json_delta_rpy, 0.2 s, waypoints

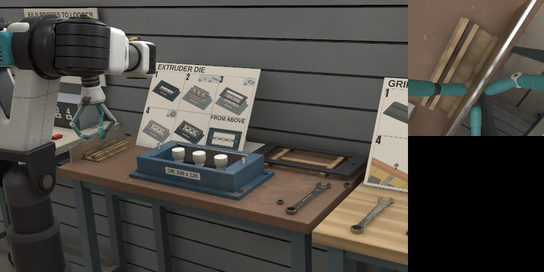R 564 250 878, 0 -1 -100, 9 100 -1, 27, tips 0 -20 167, 17 10 167, -17 10 167. Base. Camera -872 -963 1467, 83 47 -30, 47 -88 -6

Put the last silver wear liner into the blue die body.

{"arm": {"position": {"x": -0.8, "y": 0.2, "z": 0.3}, "grip": 0.08, "thumb": {"thumb_x": 0.0, "thumb_y": 8.0, "thumb_z": 0.0}, "index": {"index_x": -5.9, "index_y": -4.0, "index_z": 0.0}, "middle": {"middle_x": 5.9, "middle_y": -3.0, "middle_z": 0.0}}, "base": {"forward": 0.1, "left": -0.4, "turn_left": 0.0}}
